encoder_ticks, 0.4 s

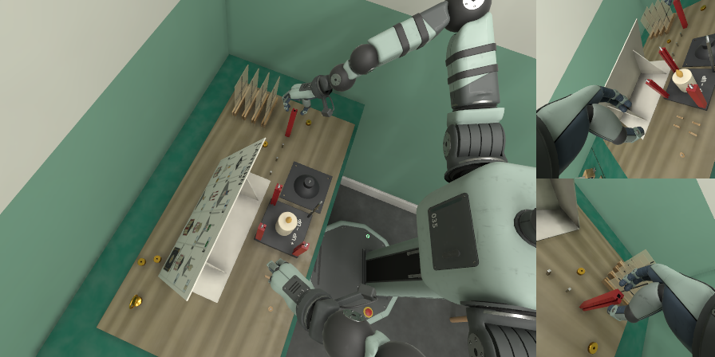R joints 158 57 4 119 36 14 -34, 469 -390 165, 0 1 -100, 97 -23 0, 37, tips 13 14 104, 20 64 106, 5 64 105, -8 34 56. L joints 162 29 22 124 14 -13 -42, 455 139 290, 1 0 -100, -78 63 0, 39, tips 13 -14 104, 20 -66 105, 6 -66 105, -8 -34 55. Torso joints 726. Base. Camera 540 168 880, -2 -39 -92, -99 -14 8
3842,2701,2093,3401,2454,2209,1656,37,13,14,104,20,64,106,5,64,105,-8,34,56,3897,2382,2294,3462,2203,1896,1572,39,13,-14,104,20,-66,105,6,-66,105,-8,-34,55,726,0,0,2048

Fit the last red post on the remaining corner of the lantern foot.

3813,2707,2095,3397,2435,2228,1648,29,13,19,104,20,58,106,5,60,106,-8,34,56,3896,2382,2294,3461,2203,1896,1572,39,13,-14,104,21,-66,105,6,-66,105,-8,-34,55,726,0,0,2048
